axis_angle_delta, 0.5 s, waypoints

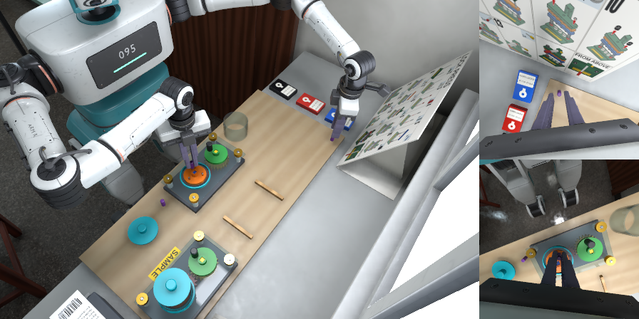R 345 -11 95, 5 -2 -100, 43 90 0, 10. L 572 395 63, 0 0 -100, 57 -82 0, 26. Base. Camera 820 -324 909, -38 42 -82, 73 68 0

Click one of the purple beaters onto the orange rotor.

right position: 0.0 0.0 -1.7; rotation: -0.54 -0.84 -0.02 1.2; gripper: 0.0
left position: 0.0 0.0 0.0; rotation: -0.93 -0.30 0.21 0.1
base: 0.0 0.0 0.0
